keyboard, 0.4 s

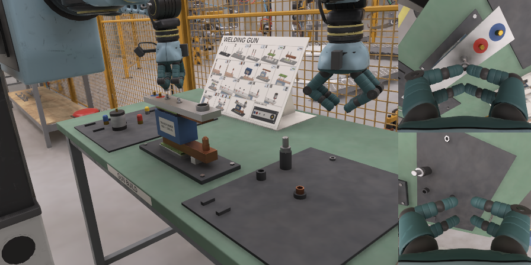R 253 216 662, 0 100 0, 81 0 -59, 18, tips 19 -17 109, 19 17 109, -19 17 109, -19 -17 109. L -87 212 948, 0 100 1, 11 -1 99, 3, tips 19 10 108, 19 -10 108, -19 -6 108, -19 6 108. Base. Camera 381, -3 33 94, 100 9 0

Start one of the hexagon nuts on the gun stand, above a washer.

L> x3
